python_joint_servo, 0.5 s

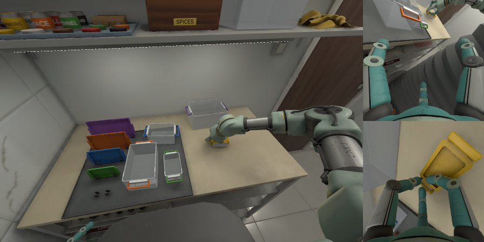R joints 84 47 -113 100 65 -60 -80, 583 -277 46, 48 0 -88, -86 18 -47, 17, tips 0 -13 145, 15 6 144, -18 7 144. L joints -58 26 31 138 -90 67 -118, 182 219 112, 52 -79 -32, -9 -43 90, 142, tips 0 82 147, 71 -41 147, -71 -41 147. Torso joints 456. Base. Camera 105 -13 639, 73 -12 -67, -17 -99 0
right.servo_j([1.464, 0.825, -1.975, 1.751, 1.134, -1.043, -1.399])
right.gripper.move(0.017)
right.move_thumb(0.000, -0.013, 0.145)
right.move_index(0.015, 0.006, 0.144)
right.move_middle(-0.018, 0.007, 0.144)
left.servo_j([-1.007, 0.446, 0.539, 2.404, -1.566, 1.170, -2.053])
left.gripper.move(0.142)
left.move_thumb(0.000, 0.082, 0.147)
left.move_index(0.071, -0.041, 0.147)
left.move_middle(-0.071, -0.041, 0.147)
torso.move(0.456)
base.move(0.000, 0.000, 0.000)

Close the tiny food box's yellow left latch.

right.servo_j([1.481, 0.831, -1.975, 1.764, 1.154, -1.056, -1.401])
right.gripper.move(0.054)
right.move_thumb(0.000, -0.036, 0.147)
right.move_index(0.031, 0.018, 0.147)
right.move_middle(-0.032, 0.018, 0.147)
